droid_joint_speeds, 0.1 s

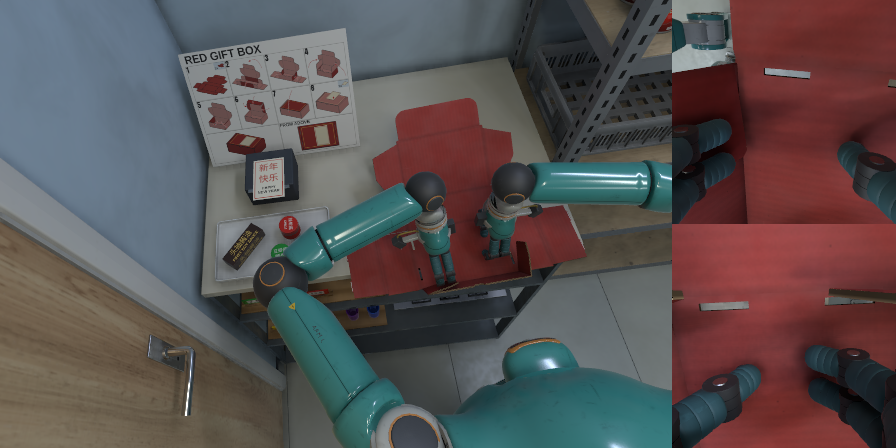R joints 97 37 -74 96 89 -87 -105, 450 -15 19, 0 0 -100, -100 -7 0, 28, tips 0 -23 145, 12 21 146, -12 23 146. L joints 83 53 -61 107 98 -90 -106, 408 100 33, -19 -16 -97, 98 5 -20, 65, tips 0 42 146, 12 -40 147, -12 -38 147. Torso joints 462. Base. Camera 42 249 929, 48 7 -87, -8 -99 -12

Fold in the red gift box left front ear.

[-0.01, -0.01, -0.01, -0.01, 0.00, 0.01, 0.00, 0.85, 0.000, 0.041, -0.015, 0.000, -0.035, -0.005, 0.000, -0.025, -0.005, 0.20, 0.07, 0.03, -0.01, 0.08, -0.07, 0.00, 0.48, 0.000, 0.000, 0.000, 0.000, 0.000, 0.000, 0.000, -0.015, 0.000, 0.003, 0.000, 0.000, 0.00]
